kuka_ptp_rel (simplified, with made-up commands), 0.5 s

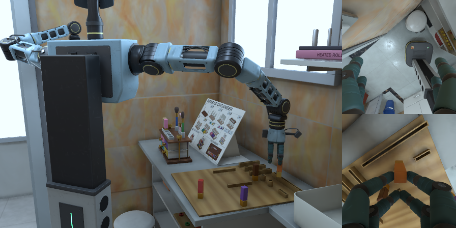R joints 49 96 -93 69 -67 52 -40, 259 -674 125, 0 0 -100, -100 -9 0, 14, tips 18 -13 130, 19 17 131, -19 7 130, -19 -4 130. L joints 147 82 -122 122 110 -107 131, 353 333 451, 0 0 -100, 0 -100 0, 112, tips 19 66 131, 19 -66 131, -19 -66 131, -19 66 131. Torso joints 860. Base. Camera -952 -696 568, 91 35 -21, 36 -93 -1

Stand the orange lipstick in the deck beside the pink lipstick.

R: PTP_REL {A1 6.81, A2 5.74, A3 10.35, A4 27.38, A5 -15.76, A6 13.47, A7 3.51}
R: GRIP(0.0)
L: PTP_REL {A1 0.00, A2 -0.14, A3 0.02, A4 -0.08, A5 0.08, A6 0.02, A7 0.03}
